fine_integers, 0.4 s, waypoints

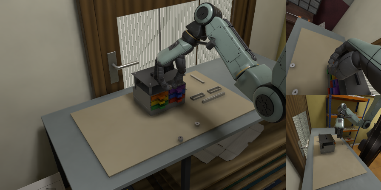R 496 178 164, 0 0 -100, 26 97 0, 7, tips 19 44 148, 30 70 149, 8 70 149, -13 52 68. Base. Camera -287 491 654, 82 -22 -53, -29 -95 -6
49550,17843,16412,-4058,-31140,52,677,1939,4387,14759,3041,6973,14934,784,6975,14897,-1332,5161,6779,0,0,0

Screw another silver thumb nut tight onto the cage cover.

54723,21885,18382,2528,-31306,-39,0,2138,5984,14164,2842,5973,14534,770,6218,14575,-1330,5094,6773,-9,0,3
